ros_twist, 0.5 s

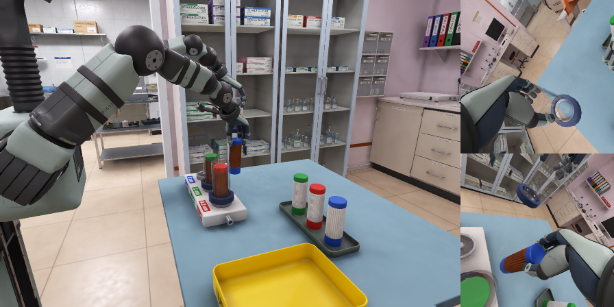R 594 47 190, -2 8 -100, 88 48 2, 32, tips 13 18 104, 17 63 105, 3 62 105, -10 58 102. L 660 205 294, 0 1 -100, -98 21 0, 47, tips 13 -10 105, 17 -70 105, 3 -70 105, -10 -64 102. Base. Camera 239 -758 438, 37 88 -31, 92 -39 -1

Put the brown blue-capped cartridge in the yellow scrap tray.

right_twist: {linear: {x: 0.004, y: -0.243, z: -0.001}, angular: {x: 0.20, y: 0.05, z: -0.32}}
right_gripper: {position: 0.017}
right_thumb: {thumb_x: 0.000, thumb_y: 0.000, thumb_z: 0.000}
right_index: {index_x: 0.001, index_y: 0.000, index_z: -0.002}
right_middle: {middle_x: 0.000, middle_y: 0.000, middle_z: 0.000}
right_ring: {ring_x: 0.000, ring_y: 0.000, ring_z: 0.000}
left_twist: {linear: {x: 0.000, y: -0.001, z: 0.000}, angular: {x: 0.00, y: 0.00, z: 0.00}}
left_gripper: {position: 0.033}
left_thumb: {thumb_x: -0.002, thumb_y: 0.002, thumb_z: 0.000}
left_index: {index_x: 0.000, index_y: 0.000, index_z: 0.000}
left_middle: {middle_x: 0.000, middle_y: 0.000, middle_z: 0.000}
left_ring: {ring_x: 0.000, ring_y: 0.000, ring_z: 0.000}
cmd_vel: {linear: {x: 0.000, y: 0.000}, angular: {z: 0.000}}
